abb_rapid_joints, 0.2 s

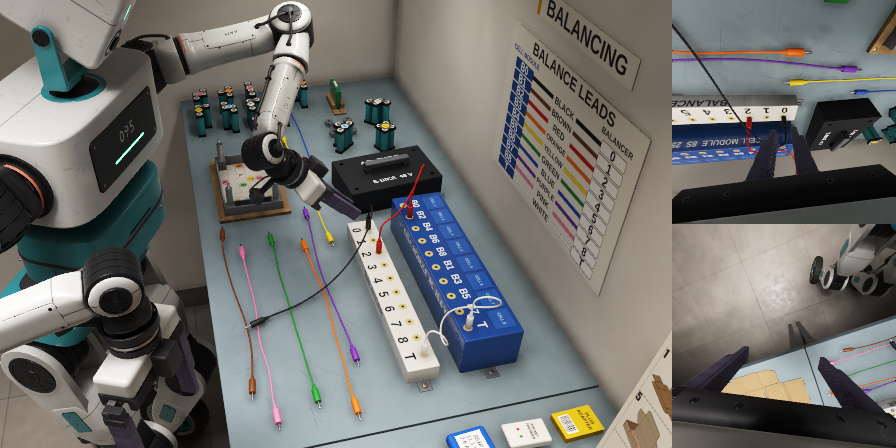R joints 119 83 -103 116 -83 98 -146, 379 -400 193, 9 0 -100, 0 100 0, 128. L joints 103 33 -117 123 54 -97 133, 480 230 107, 54 44 -72, -63 77 0, 24. Torso joints 357. Base. Camera 730 -879 982, -19 75 -63, 97 25 0
T_ROB_R: MoveAbsJ [118.5,83.0,-103.1,116.3,-83.1,97.9,-146.4], vmax, fine, tool0;
T_ROB_R: g_MoveTo 128.0;
T_ROB_L: MoveAbsJ [102.5,32.5,-117.3,123.5,54.5,-96.6,133.3], vmax, fine, tool0;
T_ROB_L: g_MoveTo 24.5;
Set_torso [356.7];
Set_base [0.0,0.0,0.0];

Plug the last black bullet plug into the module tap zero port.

T_ROB_L: MoveAbsJ [104.4,33.0,-109.4,123.0,66.5,-95.1,127.8], vmax, fine, tool0;
T_ROB_L: g_MoveTo 27.5;
